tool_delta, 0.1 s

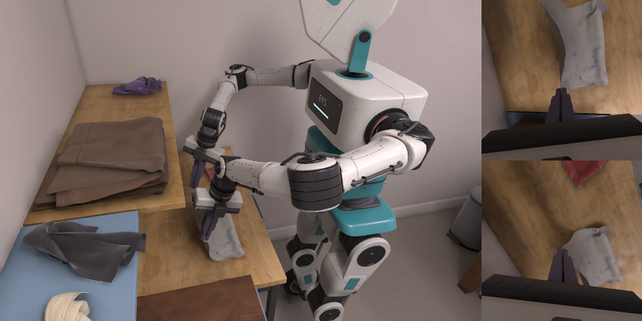R -146 678 867, -27 96 -7, 91 23 -34, 2. L -89 699 649, -28 96 1, 93 27 24, 2. Base. Camera 1575, 1 55 83, 100 -3 0

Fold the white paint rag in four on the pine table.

R496493520501499501499 L498491520502500500502 B500500500
